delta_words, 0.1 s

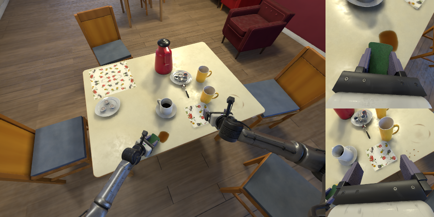R 268 604 342, 2 61 79, 100 0 -2, 94. L -64 798 259, 52 57 63, 77 0 -64, 43. Base. Head -21 59. Camera 1572, 0 85 52, 100 0 0

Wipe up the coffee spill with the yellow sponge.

R right 0 L right 12 down 7 away 5 tipaway 0 close 3
